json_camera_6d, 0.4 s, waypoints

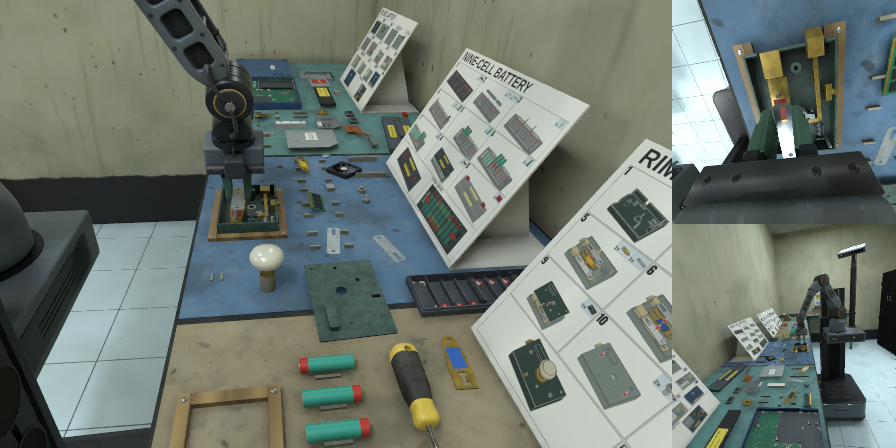R -175 -66 808, -8 71 70, 99 -4 15, 21. Base. Camera 1225, 4 -86 -51
{"arm": {"position": [-0.175, -0.066, 0.808], "rotation": [-0.136, -0.707, 0.694, 0.987, -0.038, 0.155], "gripper": 0.021}, "base": [0.000, 0.000, 0.000]}

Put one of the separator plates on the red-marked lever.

{"arm": {"position": [-0.177, -0.067, 0.810], "rotation": [-0.133, -0.708, 0.694, 0.988, -0.036, 0.153], "gripper": 0.011}, "base": [0.000, 0.000, 0.000]}
